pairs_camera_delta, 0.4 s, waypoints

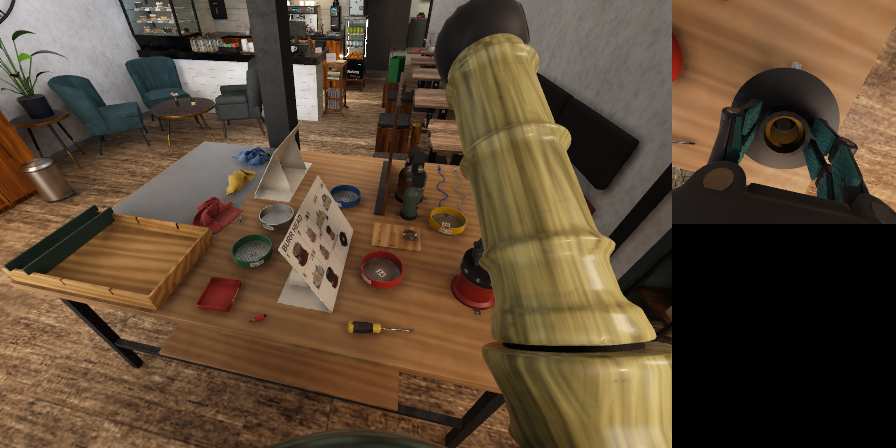R 482 108 879, -1 76 64, 98 12 -14, 66. Base. Head -16 40. Camera 819, 0 -77 -64

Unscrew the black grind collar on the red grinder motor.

position x=+0 y=-1 z=+0 rotation rx=+0.0 ry=-0.6 rz=-1.0 grip=-21 | base forward=+0 left=+0 turn_left=+0.0 | head pan=+0.1 tilt=+0.0
